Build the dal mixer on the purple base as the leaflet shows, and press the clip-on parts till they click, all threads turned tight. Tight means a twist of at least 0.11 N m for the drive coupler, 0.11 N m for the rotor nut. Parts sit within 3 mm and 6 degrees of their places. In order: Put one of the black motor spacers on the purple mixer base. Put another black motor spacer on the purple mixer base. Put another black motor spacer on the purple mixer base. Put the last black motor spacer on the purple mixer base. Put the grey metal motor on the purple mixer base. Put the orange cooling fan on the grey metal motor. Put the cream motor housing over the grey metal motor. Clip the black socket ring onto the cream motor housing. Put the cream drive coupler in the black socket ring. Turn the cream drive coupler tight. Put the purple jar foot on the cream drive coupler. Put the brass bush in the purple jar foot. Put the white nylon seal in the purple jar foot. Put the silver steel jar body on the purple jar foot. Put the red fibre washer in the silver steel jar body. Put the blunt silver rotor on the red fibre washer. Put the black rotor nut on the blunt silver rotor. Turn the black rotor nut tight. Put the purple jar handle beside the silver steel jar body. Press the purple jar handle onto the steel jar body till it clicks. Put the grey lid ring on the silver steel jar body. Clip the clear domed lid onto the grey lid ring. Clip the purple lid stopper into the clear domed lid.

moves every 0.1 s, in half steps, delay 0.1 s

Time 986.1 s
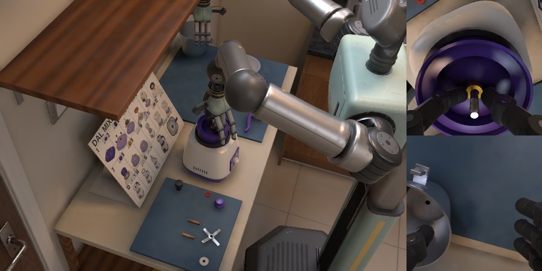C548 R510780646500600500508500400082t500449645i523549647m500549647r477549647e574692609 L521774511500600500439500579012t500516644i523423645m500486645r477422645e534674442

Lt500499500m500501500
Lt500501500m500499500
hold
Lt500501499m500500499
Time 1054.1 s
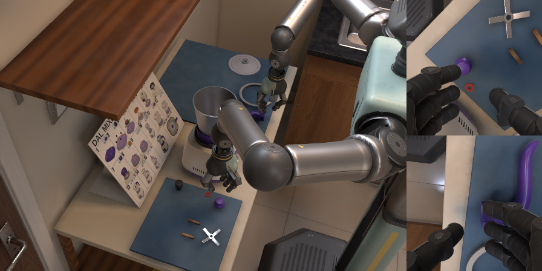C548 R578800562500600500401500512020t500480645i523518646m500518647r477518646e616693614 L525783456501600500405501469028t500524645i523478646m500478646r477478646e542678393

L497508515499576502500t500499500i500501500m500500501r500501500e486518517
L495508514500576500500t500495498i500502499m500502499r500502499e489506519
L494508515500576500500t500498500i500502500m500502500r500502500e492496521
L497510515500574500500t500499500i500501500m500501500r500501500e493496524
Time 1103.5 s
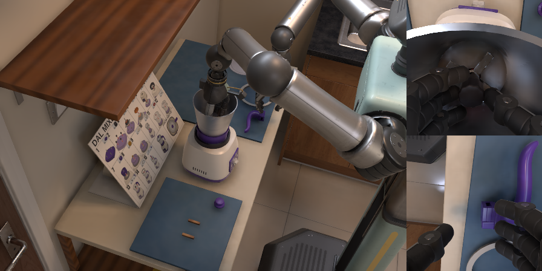C548 R578800562500600500401500512041t500470645i523529647m500529647r477529646e616693614 L520760509500600500442500419022t500518644i523486645m500478647r477486645e546659443

L501500498499616502500
L501500498500616500500
L501500498500614500500
L502500497499616502500e506494512
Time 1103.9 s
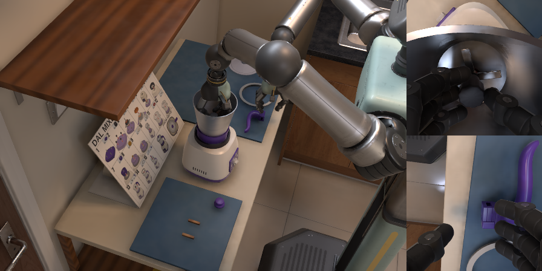C548 R578800562500600500401500512041t500470645i523529647m500529647r477529646e616693614 L520760510500600500400500491021t500518644i523488645m500479647r477487645e551654446

L502500497499616502500e497504508
L501500498500618500500e495508504
L503500500500616500500e497508505
L504500498500616500500e498504503
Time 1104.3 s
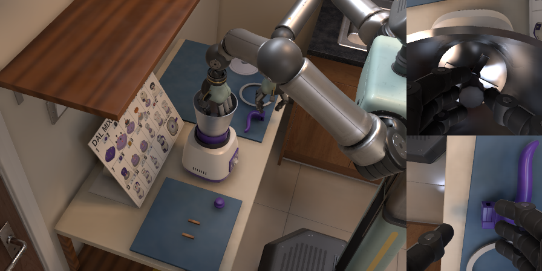C548 R578800562500600500401500512041t500470645i523529647m500529647r477529646e616693614 L520760510500600500429500570021t500518644i523488645m500479647r477487645e550654446

L502500497500616500500e501500506
L502500497499616502500e499502504
L504500498500618503500e499504502
L504500498500616500500e499502502
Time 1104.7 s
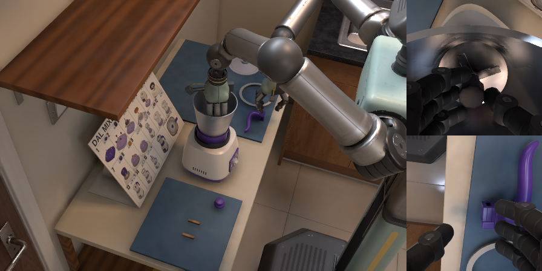C548 R578800562500600500401500512041t500470645i523529647m500529647r477529646e616693614 L520760510499600500497500600021t500518644i523488645m500479647r477487645e551654447

L503500495500616500500e499502502
L502500497500616500500e500500503
L503500495500616500500e505498503
L503500495500618500500
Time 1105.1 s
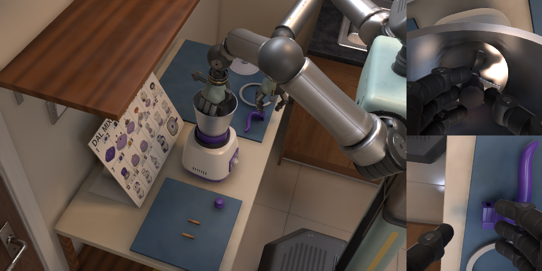C548 R578800562500600500401500512041t500470645i523529647m500529647r477529646e616693614 L521761510499600500581501558021t500518644i523488645m500479647r477487645e551653447

L501500496500608500500
L502500497500568500500
L502500497500522500500
hold
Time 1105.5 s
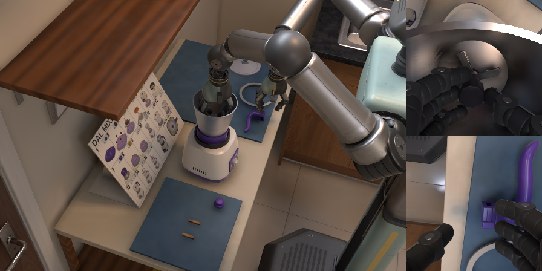C548 R578800562500600500401500512041t500470645i523529647m500529647r477529646e616693614 L521761510499600500599501511021t500518644i523488645m500479647r477487645e554650448

hold
L501498498t500494498m500509497r500501500
L500498497501496498500t500498499m500503499
L500498497t500501500m500499500r500499500
L500496497500488500500i500499500
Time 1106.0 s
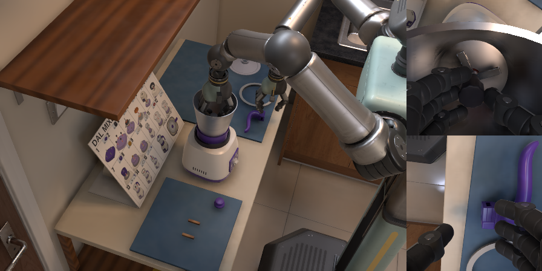C548 R578800562500600500401500512041t500470645i523529647m500529647r477529646e616693614 L521760510500600500599500511022t500518644i523488645m500478647r477487645e554650448

L498492499502452501500t500501500i500498500m500499500r500498500
L498490499502414501500m500499500r500498500e469530481
L500488497500392500500t500502500i500497500m500498500r500497500e465536480
L501488496500388500500m500499500
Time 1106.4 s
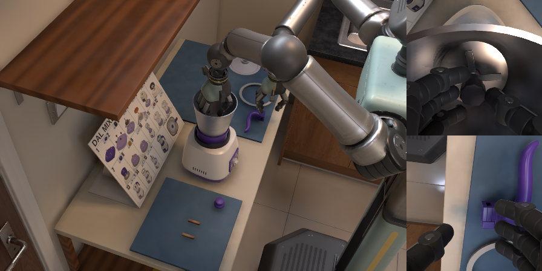C548 R578800562500600500401500512041t500470645i523529647m500529647r477529646e616693614 L520759510500600500585500553026t500520645i523486645m500477647r477485645e549655444

L501492498500384500500
L503496500500382500500t500501500i500496501m500502500r500497501
L501498498500384500500t500501500i500495501r500496501
L500498497502386501500t500501500i500495501r500496501
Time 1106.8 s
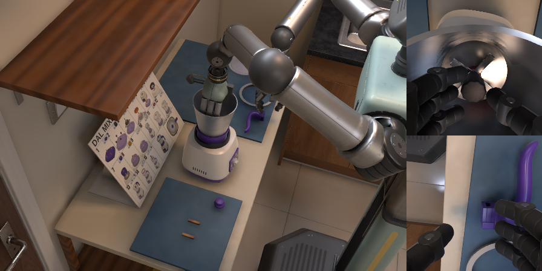C548 R578800562500600500401500512041t500470645i523529647m500529647r477529646e616693614 L520758510500600500513500599027t500522645i523483645m500477647r477483645e545661442

L502500497500386500500t500501500i500497501r500497501e487522498
L502500497501384498500i500498501
L501498498500384500500e488522499
L501498496500384500500e493514500
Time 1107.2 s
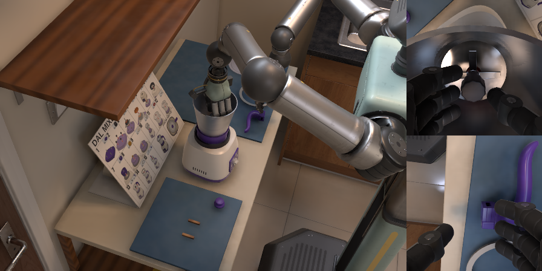C548 R578800562500600500401500512041t500470645i523529647m500529647r477529646e616693614 L520758510500600500434500575027t500523645i523479646m500478647r477479646e542666441

L502498497500384500500e500500503
L502500497500386500500e500500503
L502498497500386500500e502498504
L501498496502386501500e497506500
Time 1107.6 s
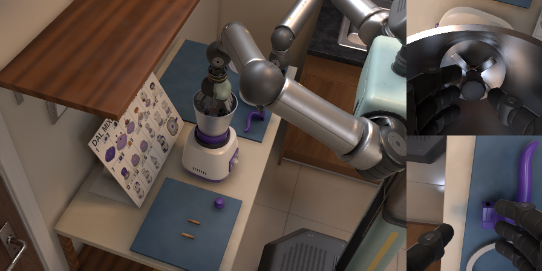C548 R578800562500600500401500512041t500470645i523529647m500529647r477529646e616693614 L520758510500600500400500498027t500523645i523479647m500478647r477479646e542665441

L502498497502384501500e499502502
L502500497501384498500e500502503
L502498497501384498500e502500504
L502498497501382498500e498506503
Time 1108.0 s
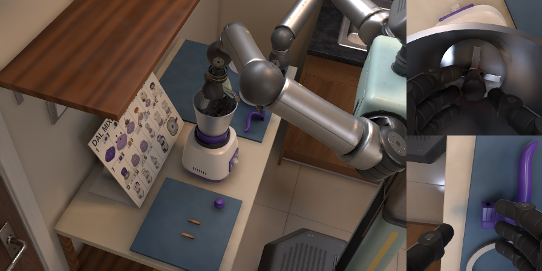C548 R578800562500600500401500512041t500470645i523529647m500529647r477529646e616693614 L520758509500600500437500423027t500523645i523479647m500478647r477479646e542665441

L502498497500384500500e499504502
L502500497500382500500e500500503
L502504497502384501500e498504503
L502506497502384501500e494512501
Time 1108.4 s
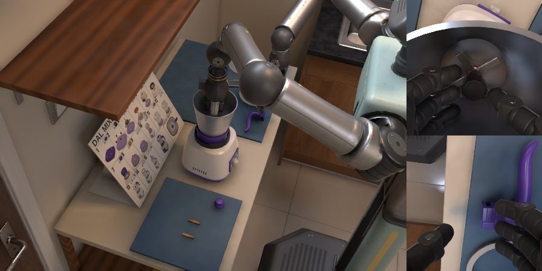C548 R578800562500600500401500512041t500470645i523529647m500529647r477529646e616693614 L520758509500600500507500400027t500523645i523479647m500478647r477479646e542666441

L502510497501386498500e495512504
L502510497501392498500e493516503
L502506497502432501500
hold
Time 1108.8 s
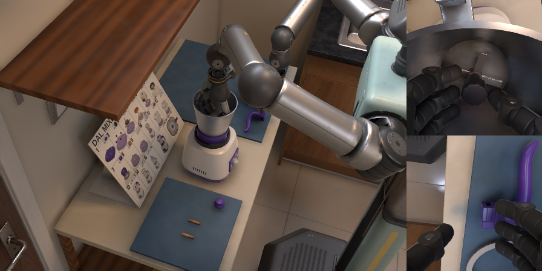C548 R578800562500600500401500512041t500470645i523529647m500529647r477529646e616693614 L520760509500600500583500445027t500523645i523479647m500478647r477479646e540668440

L502498497500496500500
hold
hold
L502498497500504500500t500498500i500502500m500503499r500501500
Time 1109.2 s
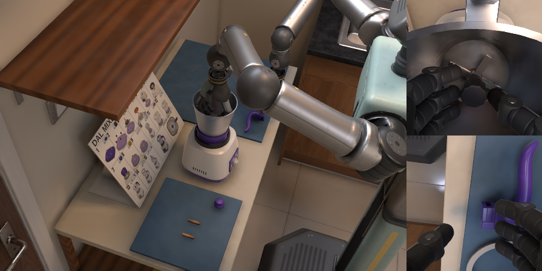C548 R578800562500600500401500512041t500470645i523529647m500529647r477529646e616693614 L520760509500600500586500449027t500523645i523479647m500478647r477479646e540669440

Lt500495500i500505500m500506499r500504500
L502500497500504500500m500506500
L503500495500512500500t500499500i500501500m500501500r500499500
L503500495500548500500t500496498i500501499m500503498r500500499
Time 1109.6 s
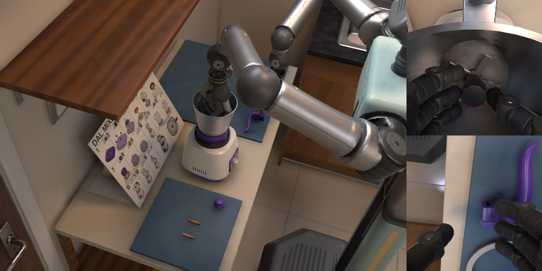C548 R578800562500600500401500512041t500470645i523529647m500529647r477529646e616693614 L520760509500600500584500446023t500521645i523483647m500480647r477482646e540668440

L501500496500586500500t500492497i500502499m500506498r500502499
L501500496500608500500t500491497i500503499m500507498r500504499e513476509
L501498496500612500500t500491497i500504499m500508498r500504499
L500498497500616500500m500509497r500503499
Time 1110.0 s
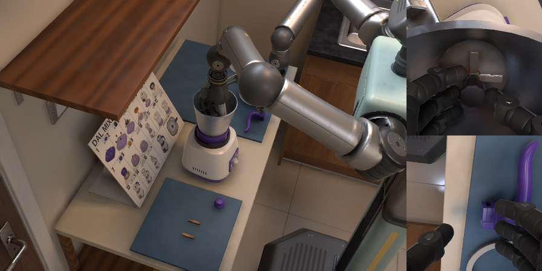C548 R578800562500600500401500512041t500470645i523529647m500529647r477529646e616693614 L520761509500600500545500410022t500519644i523484646m500479647r477483646e542665441

L500500497500616500500m500510497e518476513
L500498497500614500500r500502500
L501498498500616500500
L500500500500616500500e521474519
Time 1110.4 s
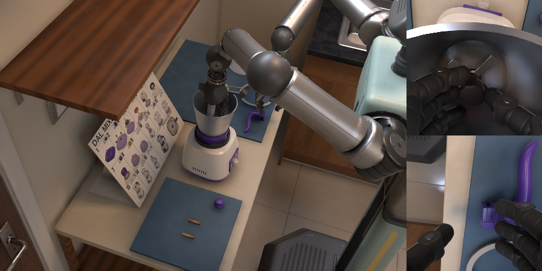C548 R578800562500600500401500512041t500470645i523529647m500529647r477529646e616693614 L520761509500600500452500413021t500518644i523487645m500479647r477486645e547658443

L500500500500618500500
L501500498500616500500
L501500498502616501500e510492510
L501498498502614501500e502502504
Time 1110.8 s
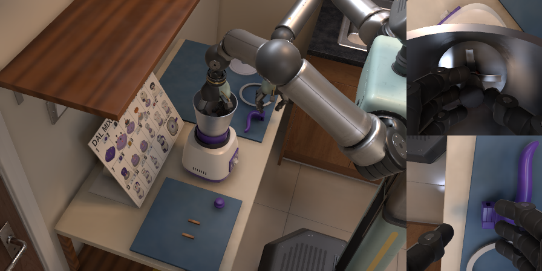C548 R578800562500600500401500512041t500470645i523529647m500529647r477529646e616693614 L520761510500600500402500481021t500518644i523487645m500479647r477487645e551654446

L501498498500616500500e498506503
L503500500499616502500e495508504
L504500498500614503500e497504505
L504498498502614501500e498504503
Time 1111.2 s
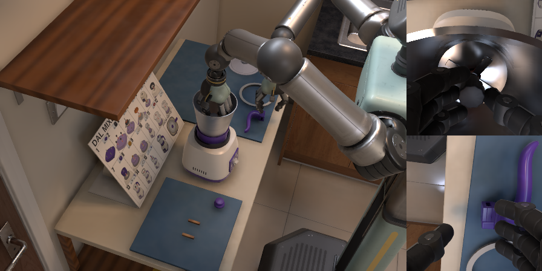C548 R578800562500600500401500512041t500470645i523529647m500529647r477529646e616693614 L520761510500600500422500563021t500518644i523487645m500479647r477487645e550654446

L504500498500616500500e498504503
L504500498500616500500e498506503
L504498498500616500500e499502504
L502498497500616500500e500502503
